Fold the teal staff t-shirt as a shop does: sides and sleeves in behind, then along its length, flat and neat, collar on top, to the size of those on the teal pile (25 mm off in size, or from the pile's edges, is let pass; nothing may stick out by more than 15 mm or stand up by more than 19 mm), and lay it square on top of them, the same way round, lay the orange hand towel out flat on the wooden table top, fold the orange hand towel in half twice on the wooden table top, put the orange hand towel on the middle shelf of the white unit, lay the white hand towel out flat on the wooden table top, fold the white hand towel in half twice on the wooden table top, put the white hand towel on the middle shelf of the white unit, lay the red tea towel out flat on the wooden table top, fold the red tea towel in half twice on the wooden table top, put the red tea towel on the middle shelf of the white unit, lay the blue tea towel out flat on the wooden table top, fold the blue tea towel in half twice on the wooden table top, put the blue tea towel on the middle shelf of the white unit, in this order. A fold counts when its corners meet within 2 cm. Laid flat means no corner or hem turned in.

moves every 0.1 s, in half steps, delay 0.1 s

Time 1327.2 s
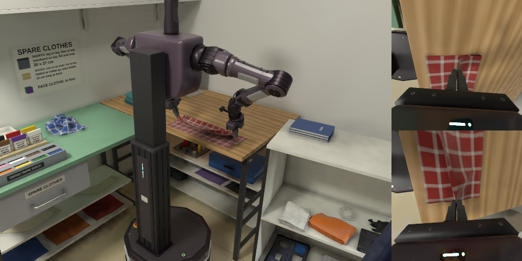C525 R564704653513593534558465574003e592600572 L480704722530593521558465573003e397598735

R488530484504500496500 L487530485504500496500
R492522488 L492520488
R495510494501500499500 L495510494501500499500
R497502497 L497504497
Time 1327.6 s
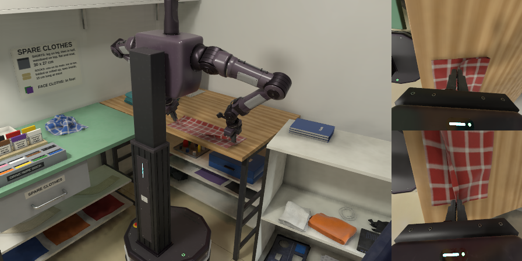C525 R562708651515592535558463573003e591602571 L478708720531592523558463573003e396601734

hold
hold
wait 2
R496500498501500499500 L496500498
R492502497 L493502498501500499500
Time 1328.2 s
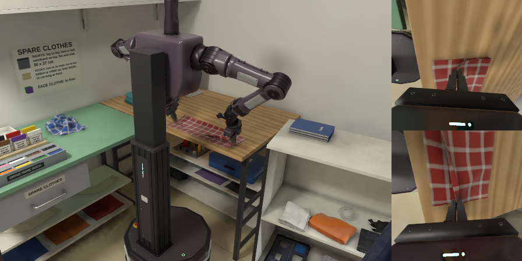C525 R562708651515592536557463573003e591602571 L478708720531592523558463573003e396601734

R489504497501500499500 L489504494
R488506495 L486506494501500499500
R489508494501500499500 L486508494
R491510492e504504510 L489508494503500497500
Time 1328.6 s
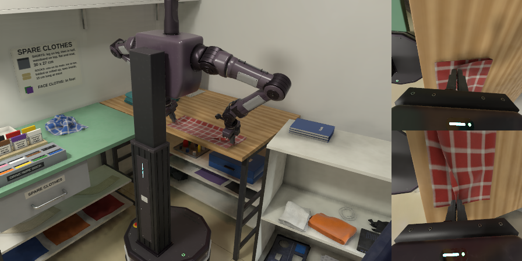C525 R560710650516592536557462573003e591603571 L476710719532592523557462572003e395601733

R493510493503500497500e502504509 L492510494
R495508494e500506503 L491510492503500500500
R493508493501500499500 L495508494
R496506496501500499511 L495506494501500499511
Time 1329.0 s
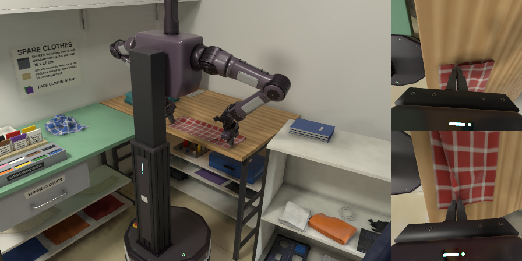C525 R559712649517591538557460572003e591605572 L474712718533591525557460572003e395602733

R495504494 L493502493
R492500491501500501519 L492500491500500500519
R492498491 L494500490
R492500491500500500500 L495500491
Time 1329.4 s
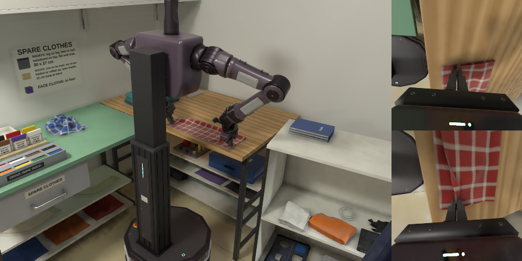C525 R558712648516591538557460572005e591605572 L473712717533591525557460572012e394602732

L493502493500500500500
hold
hold
hold
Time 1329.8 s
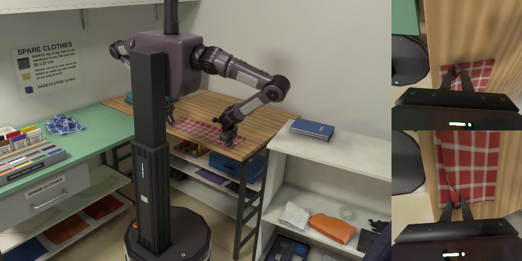C525 R557712647517591538557459572021e591605572 L473712716533591526557459572021e394602732

R497502497496500504504 L497502497496500504504
R496500496490500509510 L496502496488500508510
R495500497482500513500 L496500496482500513500
R495498497479500516515 L495498494478500517514
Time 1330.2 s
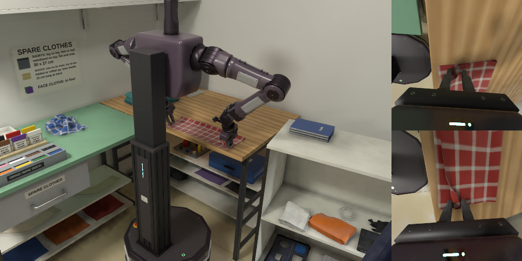C525 R556712647511594532559468574029e592604573 L472712715528594518559468574031e395601733

R493498493476500516500 L493500493479500519500
R492500488478500514505 L491500490482500519505
R490502485478500511500 L488502487485498519500
R488504484478502511500 L487504485485498519500
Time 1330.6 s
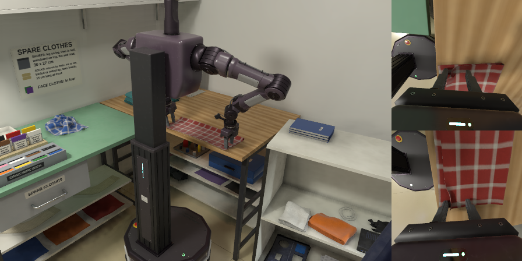C525 R554712645500599514561489578042e594606579 L470713713513599503562489578043e401602736

R485504484484502509500 L485504484488500513500
R487502482488500505500 L487502485492500509500
R484500479 L484500479
R483500481497500503503 L484500479497500503500e504498502
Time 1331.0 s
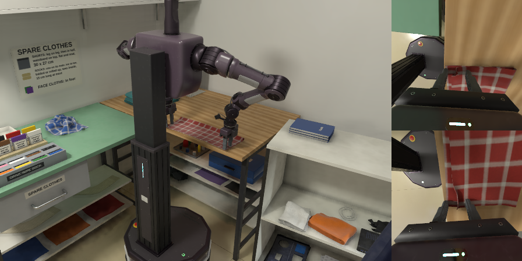C525 R552713641496600506562497578042e594608582 L468713710507600498562497579043e404603738

R484502482497500503503 L484500479497500503500
R487502485499500501503 L488500484
R491500490500500500503 L491500490
R495496491504500499503 L495496494502500496500
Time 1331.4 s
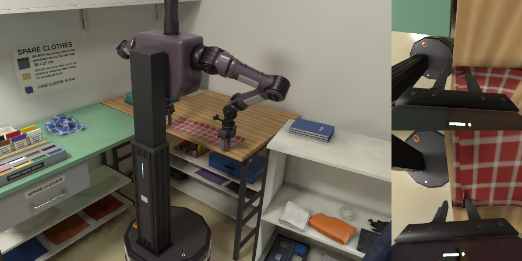C525 R549713638495600505562499578045e594608581 L465713706506600497562499579043e403603738

R499486496507498496500 L497488497506500492500
R501476499513500494500 L500476500509500489500
R503464503515500492500 L503464503511500488500
R505456503515500492500 L505456506511500488500
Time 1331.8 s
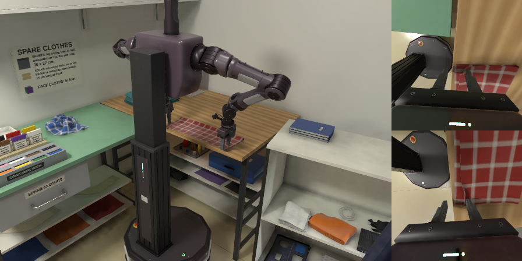C525 R550707638500599515561489578045e593603575 L465707707514599504561488578043e397600735

R508460506513500494500 L507460507509500489500
R505470506509500495500 L505470506506502492500
R504484504 L503484503
hold
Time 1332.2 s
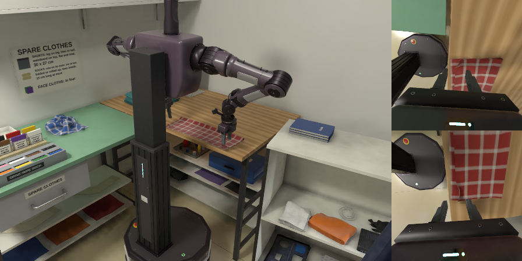C525 R551702640503598520561483577045e592599570 L466702708519598507561483577043e391596731

L500500500
hold
R497500497500500500496 L499500499500498500497
R499504501499500501500 L500504500499498501497
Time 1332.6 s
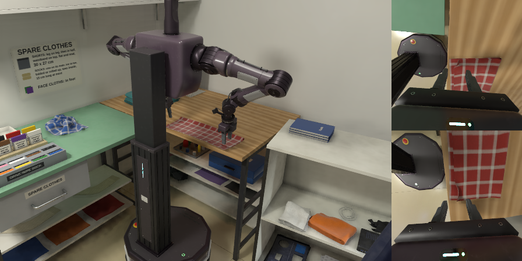C525 R551702640503598520561483577045e592599570 L467702708519598507561483578042e391596731

R502508506497500503489 L501510504498500504500
R506514513494500502500 L502516509497500505495
R508520515491500502483 L505518509494500508488
R504522510490500504500 L505520509494500508500
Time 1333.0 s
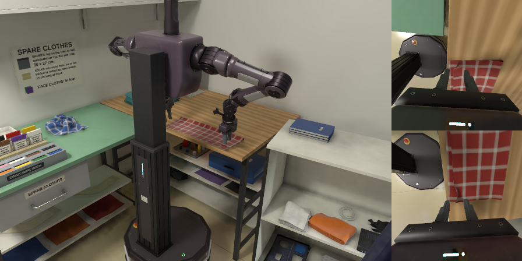C525 R552706642500599515561488578028e593603576 L468706710514599503562489578028e396598734

R502520506490500504500 L502520506495500510500
R500518503493500504500 L500520500495500507500
R500518500494500502500 L500518497496500504500
R499520499496500501500 L497518497497500503500
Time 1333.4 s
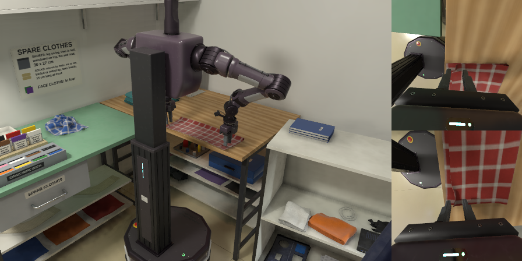C525 R553710643498600509562494579028e594607581 L468710711509600500562494578028e401601737

R499518499497500503497e503506519 L499518499497500503500
R499514499497500503497 L497514500e518504505
R500510500 L500510500499500501500
L500504500
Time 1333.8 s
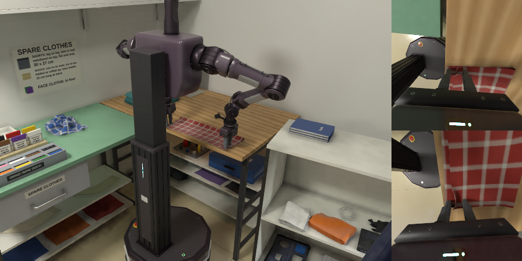C525 R553713643497600507562497579025e595608584 L468713711508600498562496578028e404602738

hold
hold
R499498499500500500490 L499500499500500500490
R499500499500500500493
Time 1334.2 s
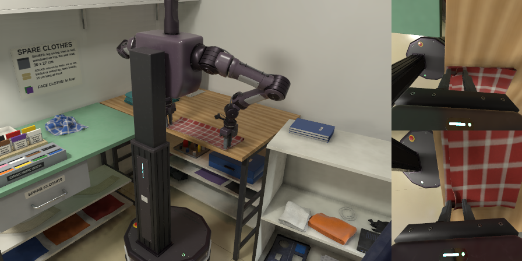C525 R553713643497600507562496579015e595608584 L468713711508600498562496578028e404603738

hold
hold
R499500499500500500495 L499500499500500500492
hold
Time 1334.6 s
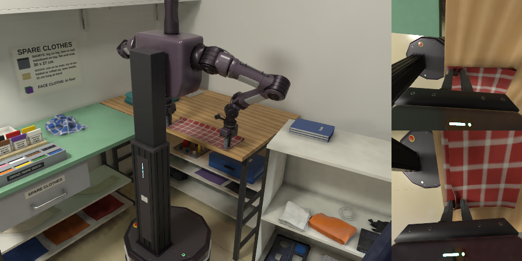C525 R553713643497600507562496579018e595608584 L468713711508600498562497578009e404603738

hold
hold
hold
hold
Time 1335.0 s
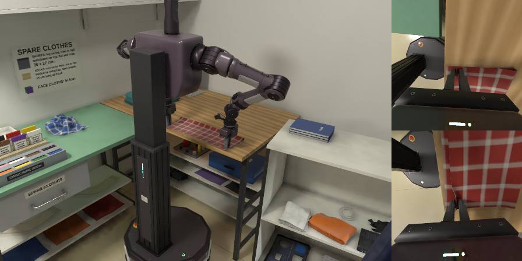C525 R553713643497600507562497579010e595608584 L468713711508600498562497578009e404603738

R499498499500500500495 L499498499500500500495
R499498499500500500495 L499498499500500500495
L499498499500500500495
L499500499
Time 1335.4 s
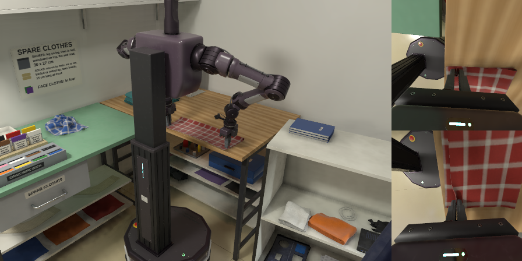C525 R553713643496600507562497579002e595608584 L468713711508600498562497578009e404603738

hold
hold
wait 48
R499494499501500499500 L499492499503500497500
R499488496504500496500 L497486497504500496500
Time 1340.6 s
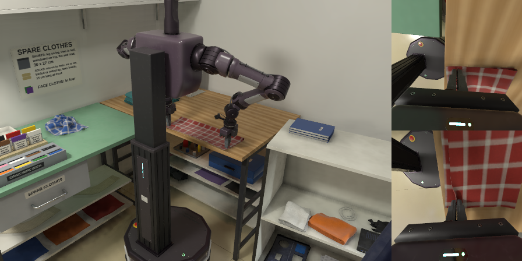C525 R553713643497600507562496579002e595608584 L468713711508600499562496578002e403602738

R498484494506500495500 L496484496507500496500
R496484493507500493500 L496484493509500495500
R493490493510500494500 L495490491509500492500
R492498488512500492500 L492498491510500491500
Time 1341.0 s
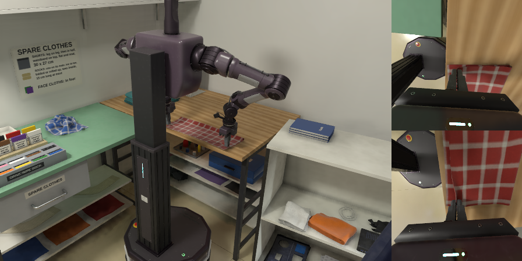C525 R552710642501599513561489578002e594605579 L467710710512599504562489578002e399601736

R491502487512500492500 L491504490510500491500
R491504487510500491500 L491504490510500491500
R495506491509500492500 L493506495509500492500
R499508496506500495500 L495508497507500496500
